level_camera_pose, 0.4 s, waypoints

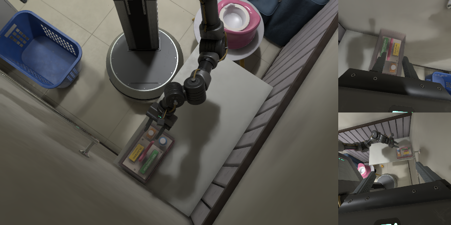R -420 739 387, 61 71 -36, -51 0 -86, 110. L -56 1199 128, -41 71 -58, -82 0 57, 45. Base. Camera 1445, 1 99 17, 100 -1 0
R395685347561571464449500414110 L486800282459571442418500557045 B500500500

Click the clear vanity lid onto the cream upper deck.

done
